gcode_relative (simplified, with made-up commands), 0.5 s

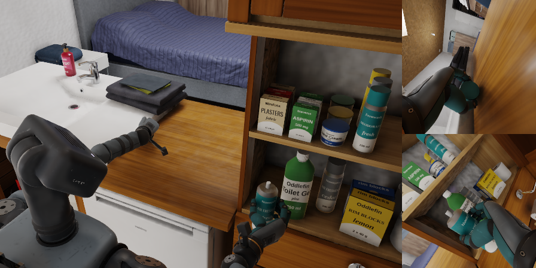R 441 -334 128, 90 44 0, 44 -90 1, 49, tips 16 16 124, 21 79 125, 4 80 125, -12 79 122, -27 76 110. L 754 259 6, 36 58 -73, -92 8 -38, 39, tips 14 -19 124, 24 -70 125, 6 -75 125, -10 -40 61, -21 -40 55. Camera -250 -459 777, 77 36 -53, 42 -91 0

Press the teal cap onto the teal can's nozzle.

T1 G91 G1 X0.0 Y0.0 Z0.0 A0.0 B0.0 C0.0 S34.0
T2 G91 G1 X-1.2 Y-0.9 Z3.6 A0.0 B0.0 C0.0 S24.4
T2 M100 (thumb) -1.0 6.9 4.0
T2 M100 (index) 0.2 -4.0 1.5
T2 M100 (middle) -0.1 -3.0 1.1
T2 M100 (ring) 0.1 -1.0 -3.1
T2 M100 (little) -0.9 -0.4 -2.3
